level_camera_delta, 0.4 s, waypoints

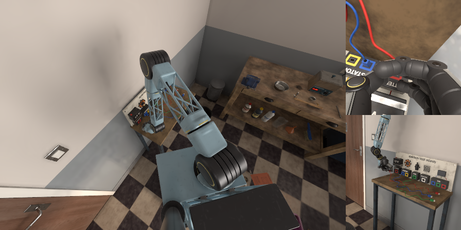R -237 1057 529, -46 79 40, -40 22 -89, 11, tips 0 -30 180, 30 -25 126, 0 4 170, -30 -2 168. Base. Head -13 58. Camera 1139, 0 85 52, 100 0 0

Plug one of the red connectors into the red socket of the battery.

R469516516499532500489t500517496i500500500m500483490r500500500 B500500500
